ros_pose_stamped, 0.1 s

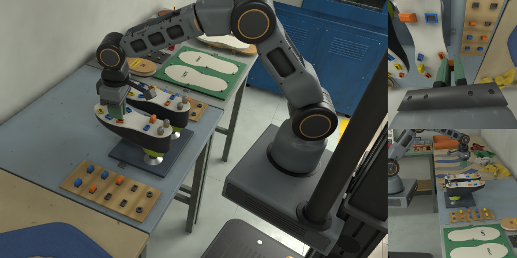R 512 251 208, -1 0 -100, -39 92 1, 11. Base. Camera -41 811 830, 36 -67 -65, -83 -55 10
pose: {position: {x: 0.5117, y: 0.2511, z: 0.2075}, orientation: {x: 0.200, y: -0.980, z: -0.003, w: 0.006}}
gripper: {position: 0.0111}
base: {forward: 0.0000, left: 0.0000, turn_left: 0.000}

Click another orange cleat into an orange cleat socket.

pose: {position: {x: 0.5238, y: 0.2291, z: 0.2018}, orientation: {x: 0.250, y: -0.968, z: -0.002, w: 0.006}}
gripper: {position: 0.0002}
